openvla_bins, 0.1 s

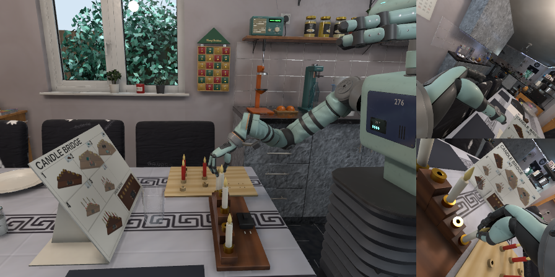R 36 121 883, -9 97 24, -97 -3 -24, 2, tips 13 31 104, 20 45 104, 5 45 103. L 168 -119 303, -87 1 49, 48 -18 86, 81, tips 13 10 103, 18 -89 104, 3 -89 105. Base. Camera 464, 2 -97 -26

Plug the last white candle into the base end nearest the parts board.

128 125 127 128 128 128 11 128 127 128 128 128 128 128 129 128 127 128 128 128 128 128 255 128 128 128 128 128 128 128 128 128 128 128 128
